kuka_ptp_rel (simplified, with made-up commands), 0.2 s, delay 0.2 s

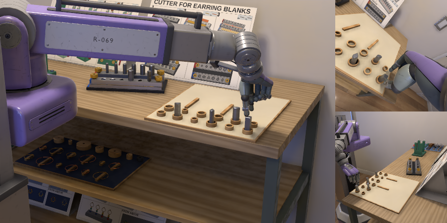R joints 53 83 76 33 -62 -62, 495 -424 81, 0 0 -100, 100 -1 0, 10, tips 15 27 122, 15 69 123, 7 36 87, -8 31 78, -18 32 70. Torso joints 702. Base. Camera -864 -854 626, 83 42 -37, 45 -89 1

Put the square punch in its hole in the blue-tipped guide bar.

PTP_REL {A1 0.04, A2 -1.19, A3 1.1, A4 0.38, A5 0.98, A6 -0.79}
GRIP(10.9)
